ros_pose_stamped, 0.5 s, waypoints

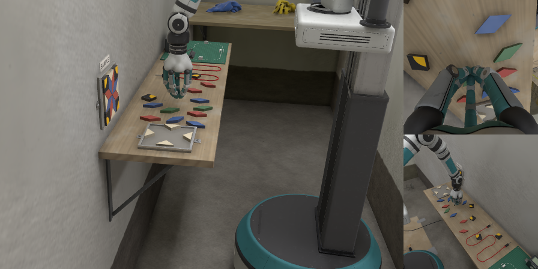R 550 123 55, -1 1 -100, -29 96 1, 7, tips 0 -12 147, 10 -3 148, 8 11 148, -6 7 149, -13 -4 147. Base. Camera 239 1623 645, 13 -89 -44, -99 -16 4
pose: {position: {x: 0.5500, y: 0.1230, z: 0.0553}, orientation: {x: 0.145, y: -0.989, z: -0.005, w: 0.006}}
gripper: {position: 0.0072}
thumb: {thumb_x: 0.0000, thumb_y: -0.0120, thumb_z: 0.1471}
index: {index_x: 0.0099, index_y: -0.0029, index_z: 0.1479}
middle: {middle_x: 0.0081, middle_y: 0.0109, middle_z: 0.1480}
ring: {ring_x: -0.0055, ring_y: 0.0074, ring_z: 0.1493}
little: {little_x: -0.0130, little_y: -0.0045, little_z: 0.1475}
base: {forward: 0.0000, left: 0.0000, turn_left: 0.000}

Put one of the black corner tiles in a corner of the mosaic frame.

pose: {position: {x: 0.5566, y: 0.1016, z: 0.0554}, orientation: {x: 0.150, y: -0.989, z: -0.005, w: 0.007}}
gripper: {position: 0.0244}
thumb: {thumb_x: 0.0000, thumb_y: -0.0213, thumb_z: 0.1466}
index: {index_x: 0.0205, index_y: -0.0065, index_z: 0.1469}
middle: {middle_x: 0.0130, middle_y: 0.0168, middle_z: 0.1471}
ring: {ring_x: -0.0126, ring_y: 0.0172, ring_z: 0.1477}
little: {little_x: -0.0202, little_y: -0.0067, little_z: 0.1469}
